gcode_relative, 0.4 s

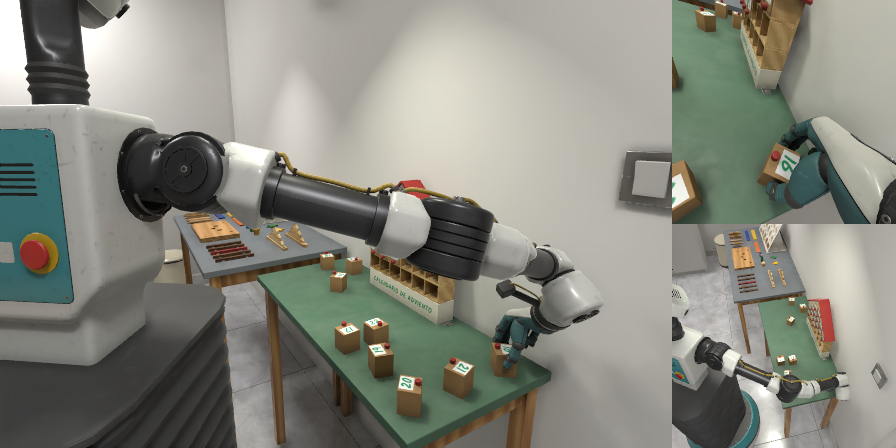R 298 -684 40, 2 28 -96, 100 -6 0, 44, tips 15 16 125, 24 75 126, 6 75 125, -10 40 66, -22 39 60. Base. Camera -440 -421 506, 96 12 -24, 12 -99 -2

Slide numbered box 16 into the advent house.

G91 G1 X8.5 Y19.5 Z33.7 A4.6 B-1.7 C3.5 S25.3
M100 (thumb) 0.8 12.6 -2.4
M100 (index) -0.8 -8.0 -1.1
M100 (middle) -0.8 -7.7 -2.0
M100 (ring) 0.1 -0.1 -4.8
M100 (little) 0.9 0.5 -2.8
